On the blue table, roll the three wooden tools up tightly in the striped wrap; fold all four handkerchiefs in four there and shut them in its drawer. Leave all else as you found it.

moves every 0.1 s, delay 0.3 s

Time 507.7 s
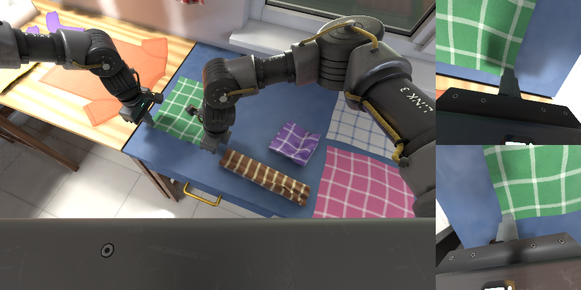C561 R499658328491599509537495593000e561568329 L445658351512599500463505407000e396554321 E500562

R498502494 L497501493
R499502497
hold
hold
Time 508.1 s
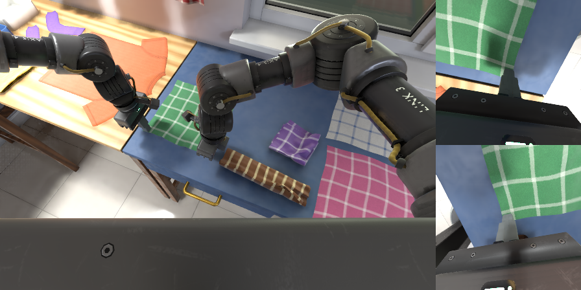C561 R497658323491599508538496593000e558567329 L443658346512599499463504407000e393554319 E500562

hold
R500499500 L500499500
R500495500499500500510 L500496500500500501510
R500492501500500500507 L500492501500500500507
R501491502500500500510 L501490502500500500510
R502491505 L502490505
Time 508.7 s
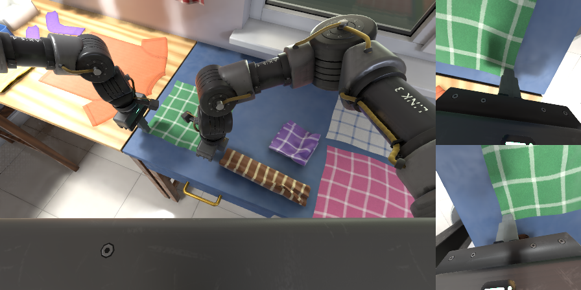C561 R497658323491599507537496593000e558567329 L443658345511599499463503407000e392554319 E500562

R504490511499500499512 L505491510500500501506
R507490519498500499500 L508491517499500502500e518491511
R509491524497500499506 L511491522499500503506
R511493527497500499500 L512492525499500503500
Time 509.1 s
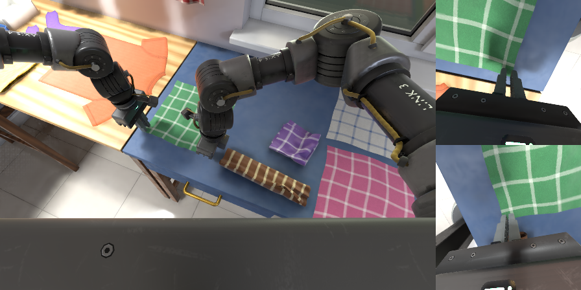C561 R497655324491599507537497593008e559565329 L443655346511599499463503407010e392552319 E500562

R510495526498500499503 L512495524499500503503
R509498525499500498500 L511498523
R508502523499500498503 L510501521500500502503
R508504522 L510504521501500502500
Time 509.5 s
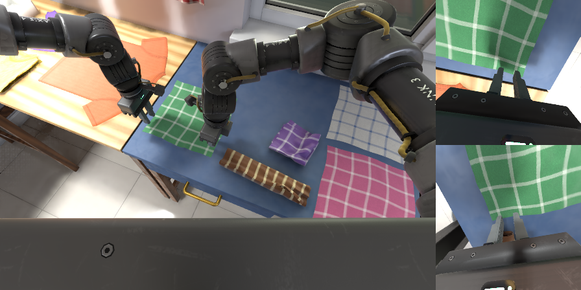C561 R500651332493600504537499593022e562561330 L447651354508600498462501407022e400549323 E500562

R508506522499500499503 L511506521501500502503
R508507520500500499500 L510507520
R507507518500500499503 L509506518501500501503
R506505515500500499500 L507505515
